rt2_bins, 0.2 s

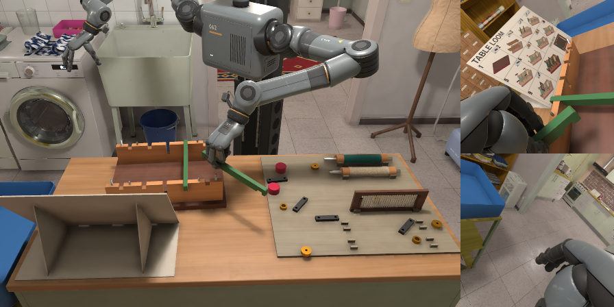R 424 -509 224, 0 -1 -100, 91 -42 0, 96, tips 17 -13 122, 29 106 123, 6 107 125, -18 107 121. L 519 263 155, 1 -1 -100, -99 12 -2, 6, tips 17 -35 124, 25 -58 124, 6 -58 125, -14 -42 56. Base. Camera 1208 816 839, -65 -48 -60, -60 80 1

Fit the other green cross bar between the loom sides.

0 128 128 128 128 128 128 0 128 128 128 128 128 128 128 128 128 128 128 128 136 86 131 129 127 98 255 128 128 128 128 128 128 128 128 128 128 128 128 128 128 128
